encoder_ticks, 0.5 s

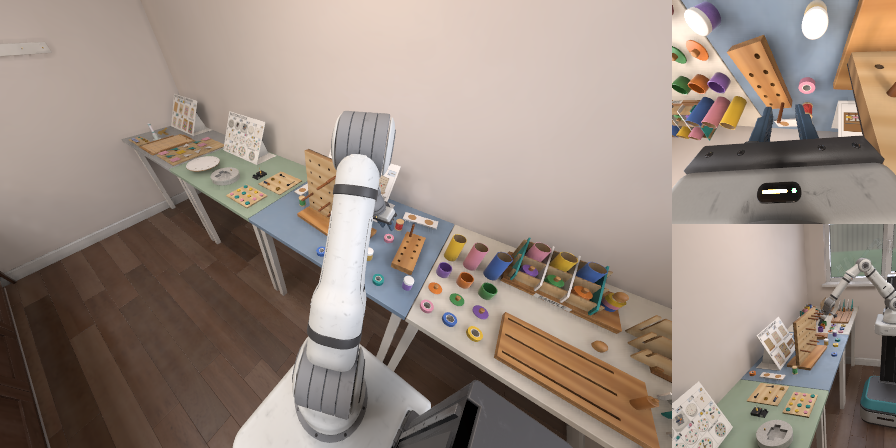R joints 64 33 108 -52 31 73, 233 -558 177, -24 -44 -87, 97 -10 -21, 32. Torso joints 553. Base. Head -51 42. Camera -24 86 790, 47 -57 -67, -78 -63 0
2775,2428,3275,1459,2399,2873,32,553,0,0,2048,1469,2530

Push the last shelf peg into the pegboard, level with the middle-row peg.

2927,2609,2876,1932,2645,2300,33,552,0,0,2048,1469,2530
